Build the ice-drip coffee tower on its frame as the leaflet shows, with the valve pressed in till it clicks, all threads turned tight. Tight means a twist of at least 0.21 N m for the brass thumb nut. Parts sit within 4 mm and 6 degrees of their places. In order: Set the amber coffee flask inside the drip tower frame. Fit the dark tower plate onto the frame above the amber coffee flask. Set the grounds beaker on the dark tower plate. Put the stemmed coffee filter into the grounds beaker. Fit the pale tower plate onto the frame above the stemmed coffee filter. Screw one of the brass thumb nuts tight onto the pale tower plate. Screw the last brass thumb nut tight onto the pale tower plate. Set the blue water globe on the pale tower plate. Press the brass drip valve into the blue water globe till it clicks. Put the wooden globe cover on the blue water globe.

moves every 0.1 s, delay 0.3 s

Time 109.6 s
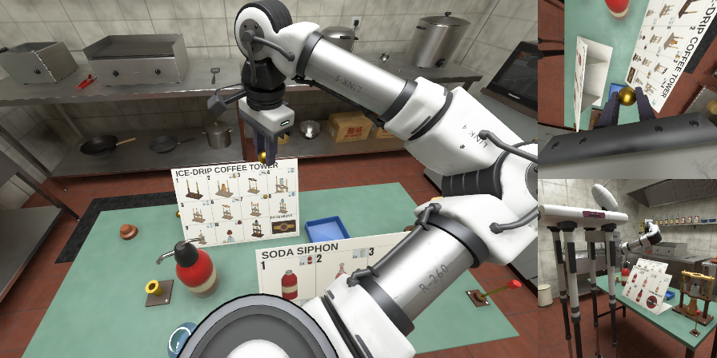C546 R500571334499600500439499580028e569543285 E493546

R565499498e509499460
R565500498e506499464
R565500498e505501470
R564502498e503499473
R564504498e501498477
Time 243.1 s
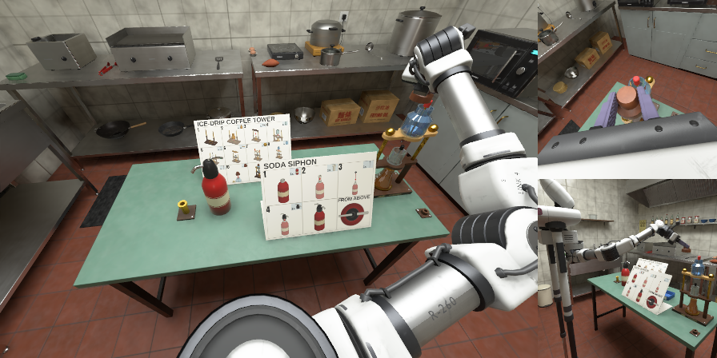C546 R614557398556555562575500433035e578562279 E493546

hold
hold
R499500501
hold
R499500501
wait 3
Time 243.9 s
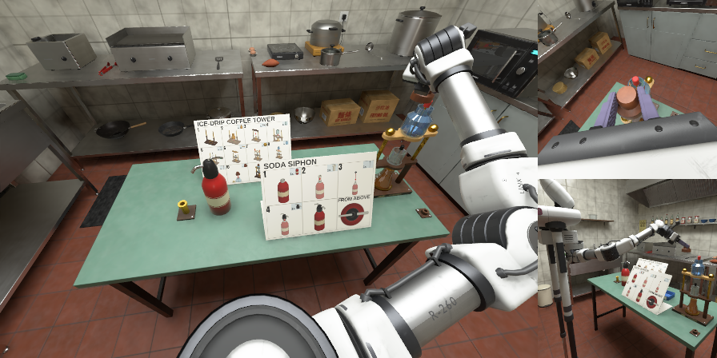C546 R614557397556555562575500433035e578562279 E493546

R509501506
R518502512501501499500
R526502517
R529502519
R528503518
R523506515
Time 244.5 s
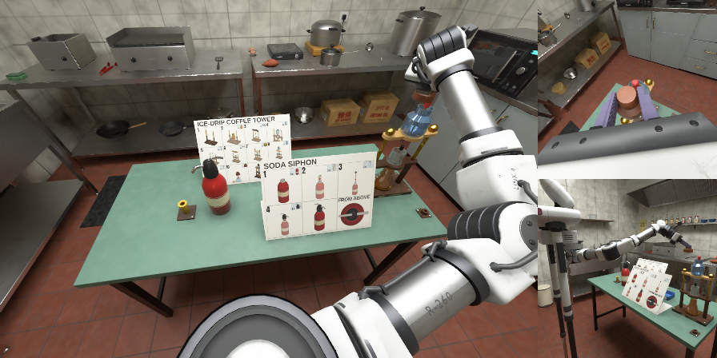C546 R617558400556555562574500433035e576562282 E493546

R514511509
R506516504
R501517501
R500514500
R500508500
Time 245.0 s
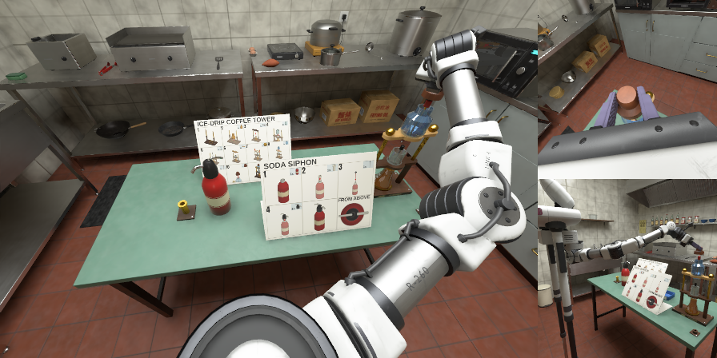C546 R630561408556554562574500433035e571561292 E493546

hold
hold
hold
hold
hold
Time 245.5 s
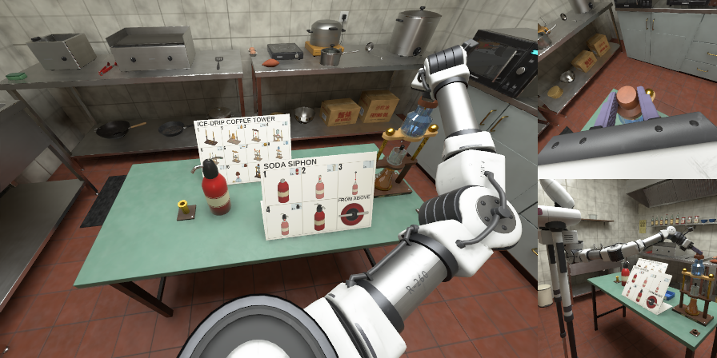C546 R630567408557554562574500433035e572565291 E493546

hold
R501500499
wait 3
R499502501
R498505501
R499508501
R500509500
R500509500
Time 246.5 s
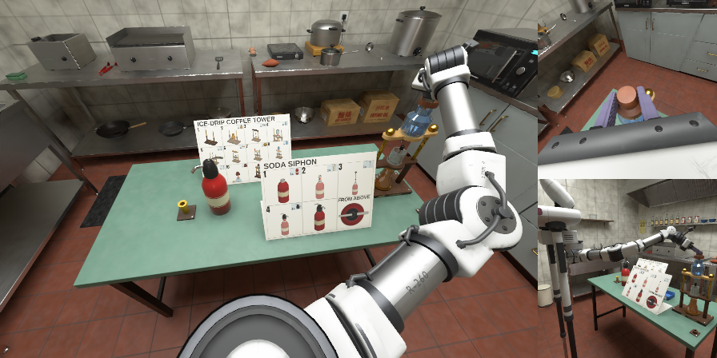C546 R630567408557554562574500433035e572565291 E493546

R499509500
R499506501
hold
hold
hold
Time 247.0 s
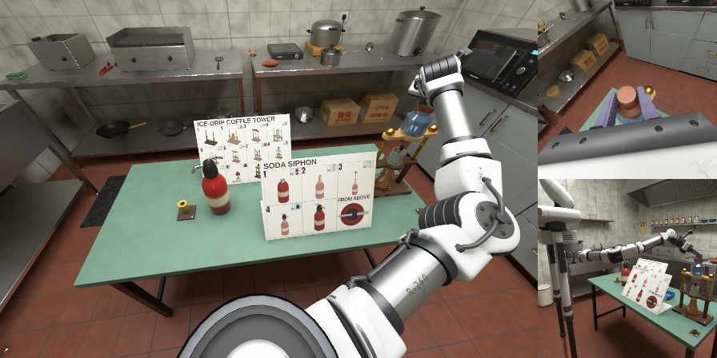C546 R630571408557554562574500433035e573567290 E493546

R500500500
R500500500500500500523
hold
hold
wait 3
R497497496
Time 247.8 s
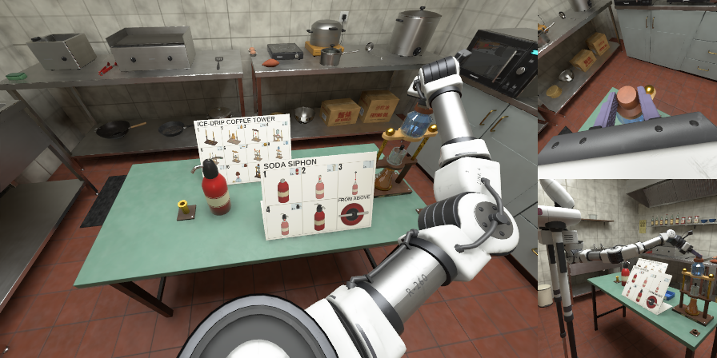C546 R630572409557554562574500433043e573567290 E493546

R491492490
R485485483
R480480477
R477475473
R475472471
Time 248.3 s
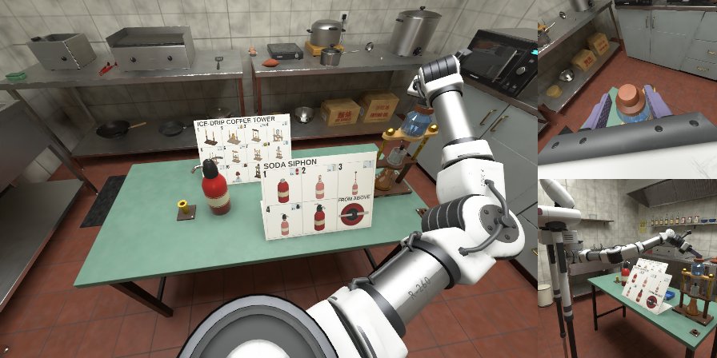C546 R628570407557554562574500433058e574567287 E493546

R476472473
R479475477
R484481483
R488487488
R493493493
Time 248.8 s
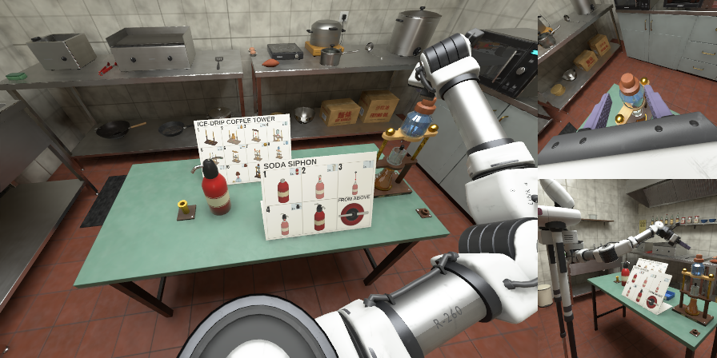C546 R616557393557553562574500433058e579563275 E493546

R497497497
hold
hold
hold
hold
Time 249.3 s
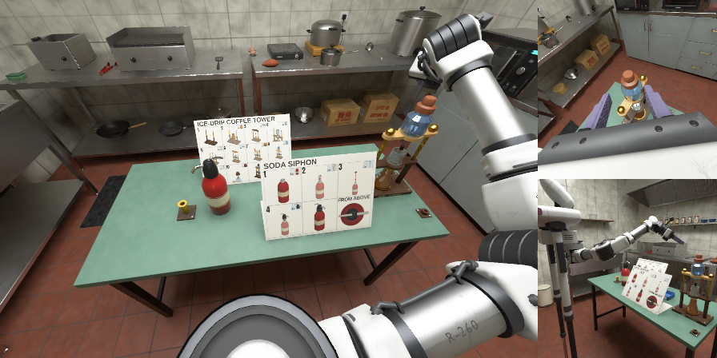C546 R611551388557554562574500433058e580560271 E493546

hold
hold
hold
hold
hold
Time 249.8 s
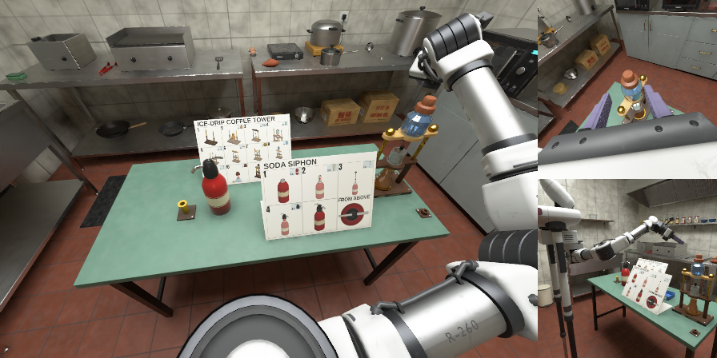C546 R611551388557554562574500433058e580560271 E493546

hold
hold
hold
hold
hold
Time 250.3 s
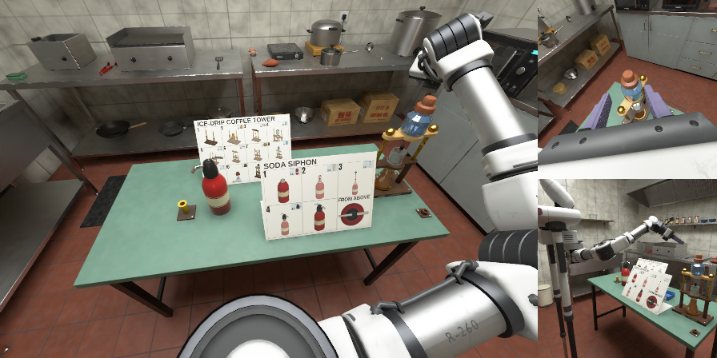C546 R611551388557554562574500433058e580560271 E493546

done
